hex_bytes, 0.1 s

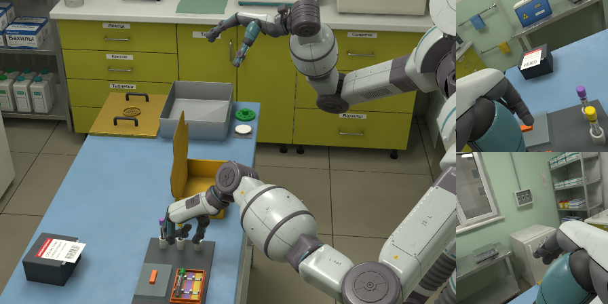R -14 777 1737, -72 63 -29, -54 -23 81, 119, tips 21 -14 152, 30 130 154, 6 130 155. L -122 1123 1293, -11 99 9, 98 9 15, 26, tips 21 -26 153, 22 -90 155, 9 -54 91. Base. Camera 1247, 0 55 84, 100 0 0

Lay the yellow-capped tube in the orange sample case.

80080080080080080000080080080080080080080080080085E81F7D78418F772EC90800800800800800800800800800800800800
